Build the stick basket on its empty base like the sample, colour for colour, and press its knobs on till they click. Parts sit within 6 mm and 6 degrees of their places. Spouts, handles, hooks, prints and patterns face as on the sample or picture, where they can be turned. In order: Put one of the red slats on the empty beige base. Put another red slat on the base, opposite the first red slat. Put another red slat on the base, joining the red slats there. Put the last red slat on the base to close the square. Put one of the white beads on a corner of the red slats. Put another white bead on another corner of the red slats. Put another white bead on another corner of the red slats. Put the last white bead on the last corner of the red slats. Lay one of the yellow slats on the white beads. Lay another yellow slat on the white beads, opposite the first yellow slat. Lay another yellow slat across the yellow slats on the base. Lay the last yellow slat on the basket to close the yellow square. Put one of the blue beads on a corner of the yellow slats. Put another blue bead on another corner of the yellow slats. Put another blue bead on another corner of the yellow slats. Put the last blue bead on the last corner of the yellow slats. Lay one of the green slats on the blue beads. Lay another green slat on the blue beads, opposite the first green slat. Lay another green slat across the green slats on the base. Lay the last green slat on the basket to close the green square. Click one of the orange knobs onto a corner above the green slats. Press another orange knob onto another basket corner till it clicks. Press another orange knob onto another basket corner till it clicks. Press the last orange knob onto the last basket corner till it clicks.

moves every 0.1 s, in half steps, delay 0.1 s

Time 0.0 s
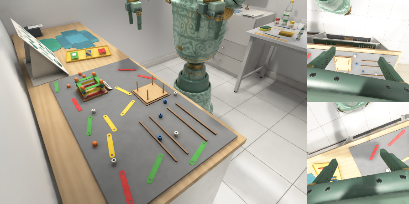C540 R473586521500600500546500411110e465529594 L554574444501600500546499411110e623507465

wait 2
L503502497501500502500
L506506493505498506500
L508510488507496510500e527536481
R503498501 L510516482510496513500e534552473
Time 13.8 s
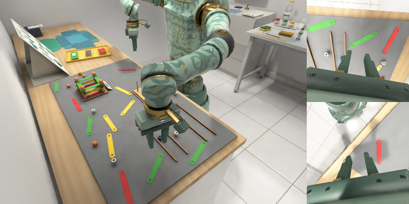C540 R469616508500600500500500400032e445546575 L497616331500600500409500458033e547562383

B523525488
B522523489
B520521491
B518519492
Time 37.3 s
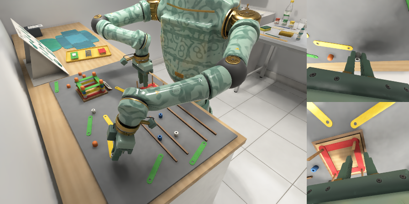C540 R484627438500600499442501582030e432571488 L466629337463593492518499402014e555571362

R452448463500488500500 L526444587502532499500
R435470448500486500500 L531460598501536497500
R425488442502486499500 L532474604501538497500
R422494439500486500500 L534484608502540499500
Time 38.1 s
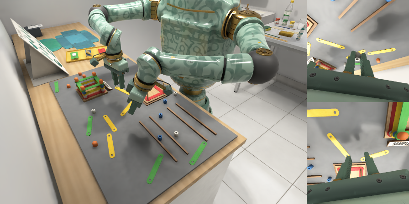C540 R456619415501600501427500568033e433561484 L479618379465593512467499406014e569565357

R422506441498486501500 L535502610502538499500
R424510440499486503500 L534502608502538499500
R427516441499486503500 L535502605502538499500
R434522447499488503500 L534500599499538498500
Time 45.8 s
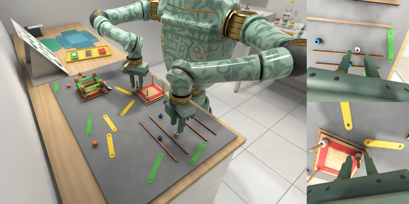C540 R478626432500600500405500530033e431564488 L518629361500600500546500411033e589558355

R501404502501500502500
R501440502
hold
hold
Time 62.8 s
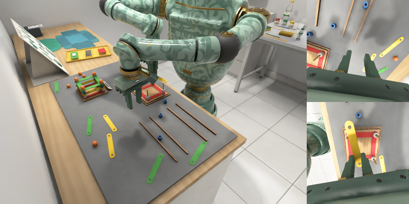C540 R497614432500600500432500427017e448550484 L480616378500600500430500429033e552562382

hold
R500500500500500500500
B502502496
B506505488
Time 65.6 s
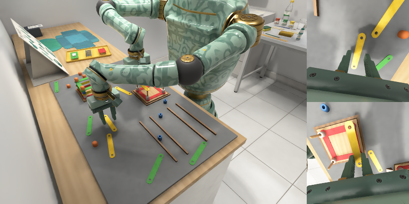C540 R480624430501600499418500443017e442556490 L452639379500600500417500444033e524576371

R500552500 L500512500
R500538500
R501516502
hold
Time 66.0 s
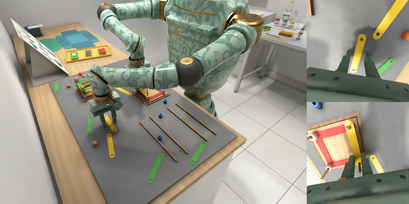C540 R480631429501600499418500443017e442561489 L452640379500600500417500444033e523576371

hold
R500500500500500500513 L500502500500500500477
hold
hold
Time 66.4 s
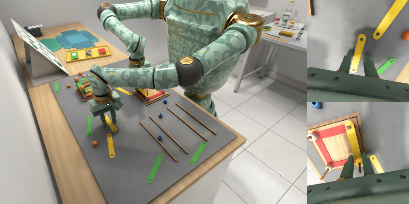C540 R480631429500600499418500443030e442561489 L452640379500600500417500444017e523576371

hold
hold
L503502501500500500492
hold
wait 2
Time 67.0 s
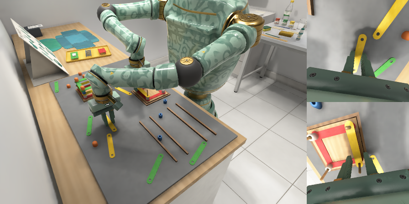C540 R480631429500600499418500443030e442561489 L452640379500600500417500444017e523576371

R501474502 L504472500
R498448501501498502500 L510440502
R488428503501492502500 L528412509
R472424511500486500503 L551408514e537442452
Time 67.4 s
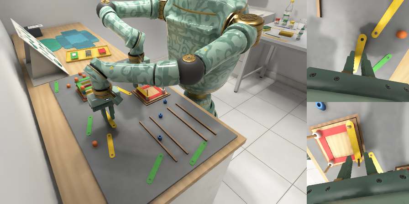C540 R479622430500600499419499441030e442555491 L454630380499600500417499444017e526571367

R446448520500480500500 L575418519
R424484526502478499500 L591436522
R421520525502478499500 L601460524
R431542523501478502500 L601474524
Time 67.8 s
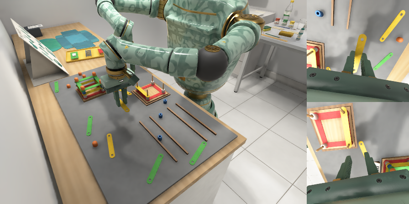C540 R465618434501600500429500430033e439550501 L472616384499600500417499444017e539561355

R456552515501480502500 L588486524
R480550509501482502500 L570494519
R495530502501488502500 L540500510
R500510500 L515500504
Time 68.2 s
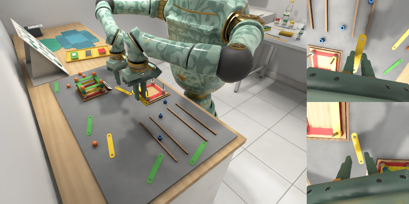C540 R459627436500600500439500421033e438555503 L486614388499600500417499444017e548558349

R500500500
hold
R501504502
R502524499
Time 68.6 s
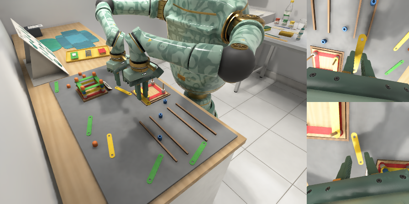C540 R459627436499600500439500421033e438555503 L486614388500600500417500444017e548558349

R502544499499502498500
R503550501
R501544502
R501530502
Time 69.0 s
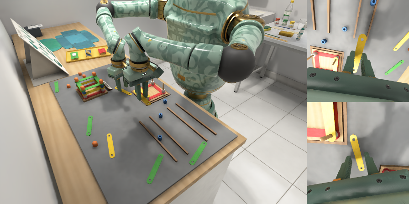C540 R459637436500600500438500421033e438561502 L486614388500600500417500444017e548558349

R500514500
hold
R500502500500500500477
hold
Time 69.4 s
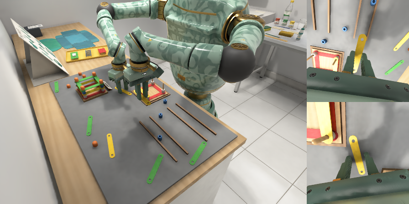C540 R459639436500600500438500421033e438562502 L486614388500600500417500444017e548558349

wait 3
R503502501500500500492
hold
hold
R499476503
R498450505 L502500504
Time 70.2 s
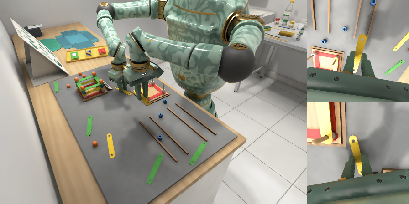C540 R459639436500600500438500421017e438561502 L486614388500600500417500444017e548558349

R490424511500502500500 L505498526500498500500
R482414519500506500500 L508498556500494500500
R466418531500508500500 L511500583497492499500
R454432543500510500500 L514500597499492498500
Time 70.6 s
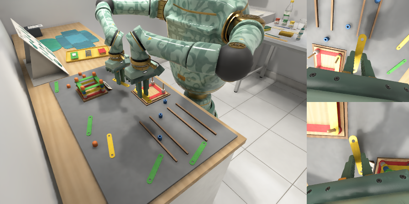C540 R456623439500600499436499423017e438551509 L487614395500600500419500442017e543556352

R447450553502510499500 L512500604500492500500
R444466556502510499500 L513500606500492500500
R450482549500510500500 L515500605500492500500
R459492541500508500500 L515500605502492499500
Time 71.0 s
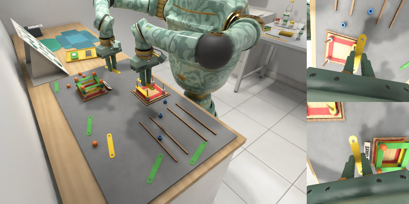C540 R445613450500600499431500428017e438547523 L490614417500600499422499437017e532552362

R478498523 L513502602502492499500
R493498508501502502500 L513502595500492500500e449492561
L512502578500494500500
L510504561502494499500
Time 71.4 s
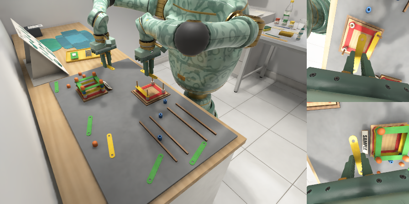C540 R440613454500600500428500430017e438547526 L493615438500600499426499433017e521549375

L505504535
hold
hold
hold
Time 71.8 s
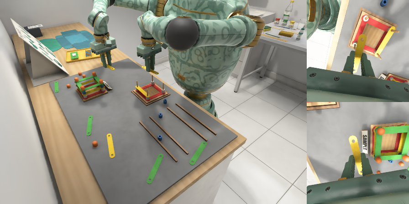C540 R441613454500600500428500430017e438547526 L493616444501600499428500431017e519549378

B500501499
B499508492
B499522480
B498536468
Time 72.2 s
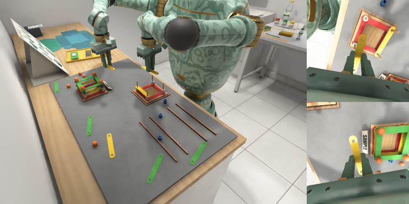C540 R441613454500600499427500431017e442547526 L494616444501600499426500432017e518549376

B498544460
B498545459
B499540464
R498500501 B499528475
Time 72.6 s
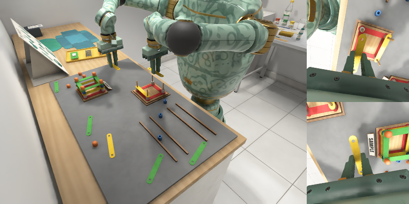C540 R450613453500600500420500440017e459547525 L502615437500600500419500441017e518549367

B499512488
hold
hold
hold
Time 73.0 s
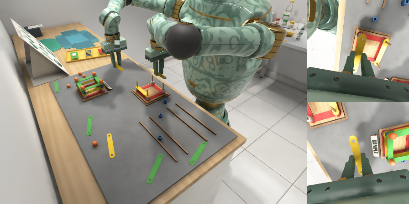C540 R452613454500600500418500442017e462547525 L503616436501600499417500444017e517549366

hold
hold
hold
hold
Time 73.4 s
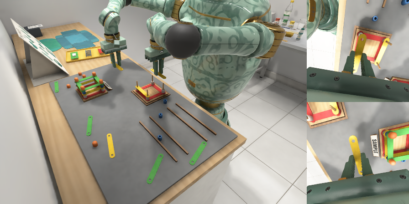C540 R452613453500600500418500442017e461547525 L503616436501600499417500444017e517549366

hold
hold
L499524503
L497546503
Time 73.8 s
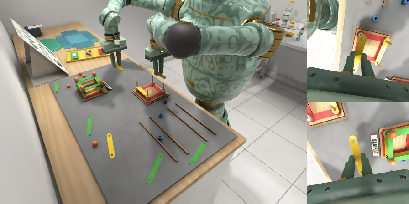C540 R452613453500600500418500442017e461547525 L503616436500600499417500444017e517550366

L499546503501498502500
L500536500
L502542499
L500550500
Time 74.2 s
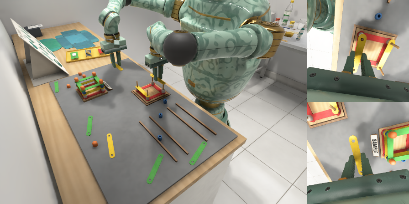C540 R452613453500600500418500442017e461547525 L503625436500600500418500443017e516557366

L500538500
L500516500500500500513
hold
hold
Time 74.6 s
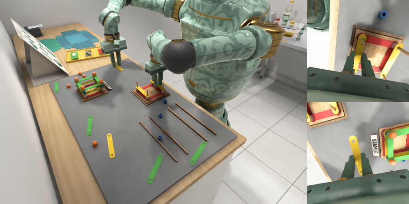C540 R452613453500600500418500442017e461547525 L502632436500600500418500443030e516561367

hold
hold
hold
R512498497500514500500 L502472499
R521498493500530500500 L499446494
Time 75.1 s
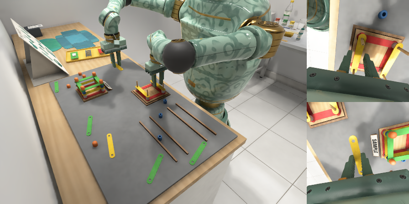C540 R453613453500600500416500446017e461547525 L503630436500600500418500443030e516559367

R530500489500538500500 L482442464500504500500e516468468
R535500486500542500500 L464456431500508500503e528486445
R539500484500544500500 L452474410500508500500e535500433
R539500484500544500500 L450486404500508500500e537508437
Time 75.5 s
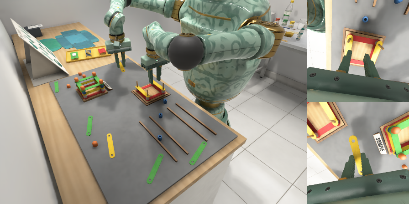C540 R460613450500600500404500473017e461548523 L496621424500600500416500447033e521555357

R537500485500544500500 L450494404500510500500e536516444
R537500485499544498500 L447498403500510500500
R538502487499544498500 L449500402498510501500
R540502486500544500500 L449500402498510501500
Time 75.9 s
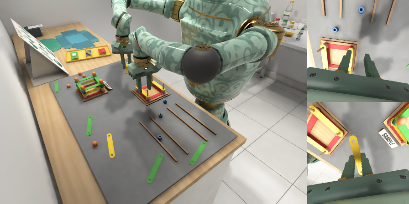C540 R468613447500600500400500505017e460550519 L485620403500600500412500453033e528559346

R539502484500544500500 L450500404500510500500
R537504485500544500500 L447502403500510500500
R537504485499544498500 L447504403499510503500
R538504487499544498500 L448506405499510503500
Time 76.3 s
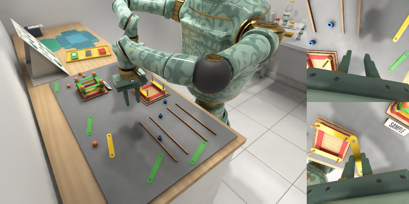C540 R476614444500600500407500537017e459553515 L474621382501600500408501460033e533562341

R538506487500544500500 L450506404499510503500
R538508487500544500500 L449510407498510501500
R534510487500544500500 L450514409498510501500
R530514489500544500500 L453520416499510503500
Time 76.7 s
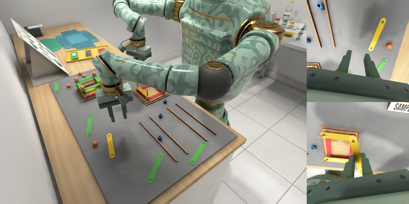C540 R483616441500600500424500564017e458556509 L463623362501600500406501467033e532566342

R524516491500542500500 L461526434499508503500
R515516495499536498500 L473530455499508503500
R506510499500522500500 L486520480
R503504501500508500500
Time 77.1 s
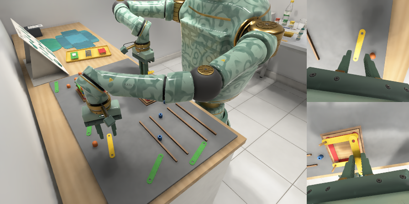C540 R486619440500600500442501581017e457560507 L457629351501600501404501472033e529571345

L498498501
hold
L499498503
hold
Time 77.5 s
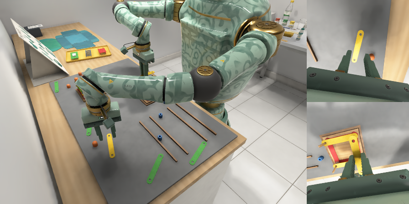C540 R487619440500600500442501582017e457560507 L457629351500600500404500472033e529571345

hold
R501506497500502500500 L504524498
R500514496501502502500 L505548498500498500500
R498522496 L504556500
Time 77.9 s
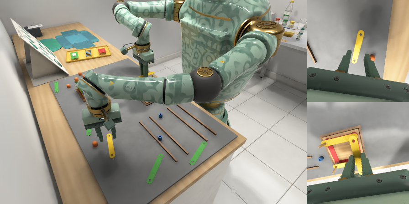C540 R487621439500600500443500582017e457561506 L458634351500600500404500471033e530573346

R499528498 L503544501
R501540502 L501528502
R501548502 L500512500
R502534499
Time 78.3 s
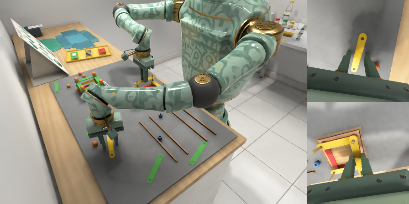C540 R486629439500600500443500582017e457566505 L458640351500600500404500471033e529577347

R502514499
hold
R501500502
R500500500500500500513 L502500499498500501477
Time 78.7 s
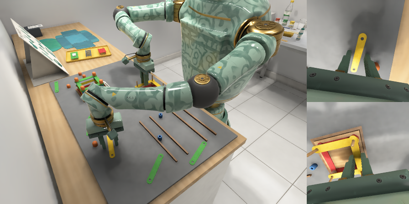C540 R486631439500600500443500582017e458567505 L458640351500600500404500471033e529577347

hold
L500500500500500500500
hold
L501500502
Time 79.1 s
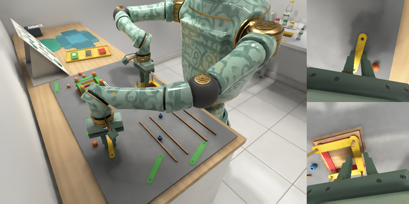C540 R486631439500600500443500582030e458567505 L458640351500600500404500471017e529577347

L501500502500500500493
hold
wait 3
R501472502 L503480503
R496444502500502500500 L506456508500502500500
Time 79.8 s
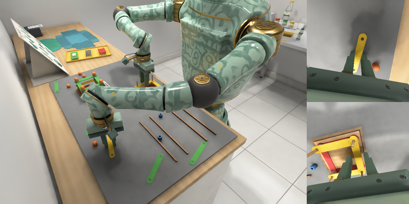C540 R486629439500600500443500582030e457566505 L458639351500600500404500471017e530576346

R476428505500510500500 L514438522500512500500
R449428508500522500503 L524434538500522500500
R424444511500528500500 L531442549500530500500
R406464512500532500500 L538454560500534500500
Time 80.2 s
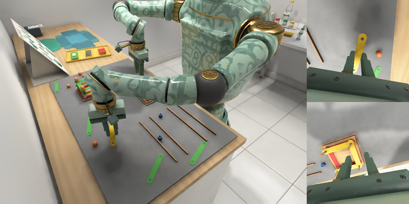C540 R476615440500600500454500589033e458558511 L462626358499600499401499485017e533570342

R398478513500534500500 L541468567501536497500
R398484513500534500500 L543476570501536497500
R397492514500532500500 L544484572501536497500
R396496512501532502500 L547488573499536498500
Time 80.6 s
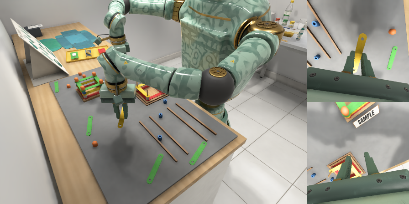C540 R455611443501600499477501597033e458556516 L471621373500600499401500511017e535568339

R396498512501534502500 L547492573500536500500
R397500514501534502500 L545496574502536499500
R397502514501532502500 L545498574501536497500
R396502512501532502500 L546500576499536498500
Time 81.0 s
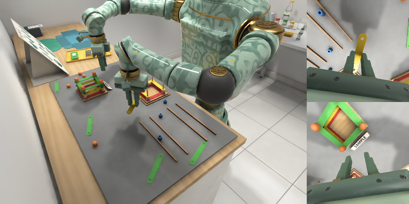C540 R433611446501600500501500600033e458556514 L480620388500600499407500536017e534568340

R396502512501534502500 L545500574500536500500
R397502514499534503500 L547500573502536499500
R396502512500532504500 L547500573502536499500
R400508513502532504500 L544500572499536498500
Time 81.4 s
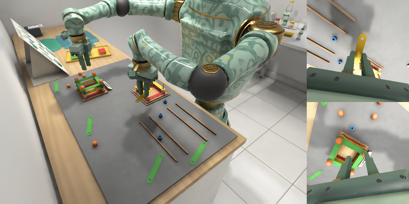C540 R411611448501600499525501597033e458556504 L490620404500600499419500559017e530568344

R429540508501534502500 L543500570499536498500
R460572505501534502500 L541500567502534499500
R483578501502530504500 L535500557502532499500
R493562499502526504500 L526498543500530500500
